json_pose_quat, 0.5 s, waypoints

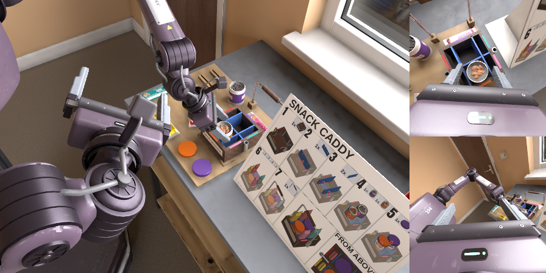R 478 -50 507, -31 94 -17, 88 21 -43, 110. L 582 256 92, 55 15 -82, 27 -96 0, 70. Base. Camera 689 -401 894, -15 60 -79, 97 24 0
{"right": {"position": [0.478, -0.050, 0.507], "rotation": [0.594, -0.575, -0.503, -0.252], "gripper": 0.110}, "left": {"position": [0.582, 0.256, 0.092], "rotation": [0.042, -0.945, -0.128, -0.297], "gripper": 0.070}, "base": [0.000, 0.000, 0.000]}

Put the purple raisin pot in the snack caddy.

{"right": {"position": [0.478, -0.051, 0.506]}, "left": {"position": [0.582, 0.286, 0.127], "rotation": [0.042, -0.945, -0.132, -0.297]}}
